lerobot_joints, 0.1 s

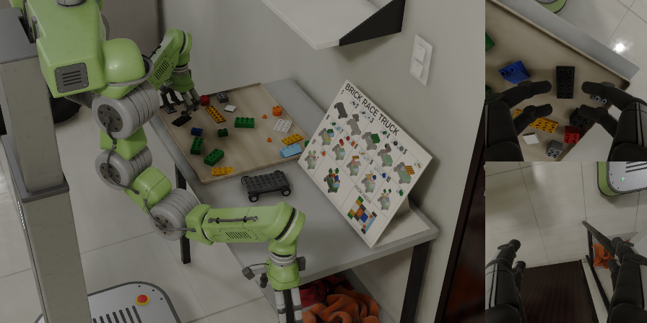R joints 55 -9 52 74 109 160 -28, 311 -529 101, 0 0 -100, 14 99 0, 126, tips 18 -74 147, 18 74 147, -18 74 147, -18 -74 147. L joints 32 -4 30 89 117 151 23, 409 400 47, 0 0 -100, -46 89 0, 38, tips 18 27 131, 18 -27 130, -18 -27 130, -18 27 130. Torso joints 645. Base. Camera -258 -1593 1439, 32 73 -61, 91 -41 0
{"right_j1.pos": 55.2, "right_j2.pos": -8.8, "right_j3.pos": 51.8, "right_j4.pos": 74.0, "right_j5.pos": 109.3, "right_j6.pos": 160.2, "right_j7.pos": -28.1, "right_grip.pos": 100, "right_thumb_x.pos": 18.4, "right_thumb_y.pos": -73.8, "right_thumb_z.pos": 146.7, "right_index_x.pos": 18.4, "right_index_y.pos": 73.6, "right_index_z.pos": 146.7, "right_middle_x.pos": -18.4, "right_middle_y.pos": 73.7, "right_middle_z.pos": 146.7, "right_ring_x.pos": -18.4, "right_ring_y.pos": -73.6, "right_ring_z.pos": 146.7, "left_j1.pos": 31.8, "left_j2.pos": -4.2, "left_j3.pos": 29.6, "left_j4.pos": 88.6, "left_j5.pos": 117.0, "left_j6.pos": 151.4, "left_j7.pos": 22.7, "left_grip.pos": 30, "left_thumb_x.pos": 18.4, "left_thumb_y.pos": 27.0, "left_thumb_z.pos": 130.7, "left_index_x.pos": 18.4, "left_index_y.pos": -26.6, "left_index_z.pos": 130.4, "left_middle_x.pos": -18.4, "left_middle_y.pos": -26.7, "left_middle_z.pos": 130.4, "left_ring_x.pos": -18.4, "left_ring_y.pos": 26.7, "left_ring_z.pos": 130.3, "t1.pos": 644.9, "forward.pos": 0.0, "left.pos": 0.0, "turn_left.pos": 0.0}

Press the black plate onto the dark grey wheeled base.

{"right_j1.pos": 55.2, "right_j2.pos": -8.8, "right_j3.pos": 51.8, "right_j4.pos": 74.0, "right_j5.pos": 109.3, "right_j6.pos": 160.2, "right_j7.pos": -28.1, "right_grip.pos": 100, "right_thumb_x.pos": 18.4, "right_thumb_y.pos": -73.8, "right_thumb_z.pos": 146.7, "right_index_x.pos": 18.4, "right_index_y.pos": 73.6, "right_index_z.pos": 146.7, "right_middle_x.pos": -18.4, "right_middle_y.pos": 73.6, "right_middle_z.pos": 146.7, "right_ring_x.pos": -18.4, "right_ring_y.pos": -73.6, "right_ring_z.pos": 146.7, "left_j1.pos": 31.8, "left_j2.pos": -4.1, "left_j3.pos": 29.5, "left_j4.pos": 88.7, "left_j5.pos": 117.1, "left_j6.pos": 151.2, "left_j7.pos": 22.8, "left_grip.pos": 30, "left_thumb_x.pos": 18.4, "left_thumb_y.pos": 26.8, "left_thumb_z.pos": 130.6, "left_index_x.pos": 18.4, "left_index_y.pos": -26.9, "left_index_z.pos": 130.5, "left_middle_x.pos": -18.4, "left_middle_y.pos": -26.9, "left_middle_z.pos": 130.5, "left_ring_x.pos": -18.4, "left_ring_y.pos": 27.0, "left_ring_z.pos": 130.4, "t1.pos": 644.9, "forward.pos": -0.1, "left.pos": 0.3, "turn_left.pos": 0.0}
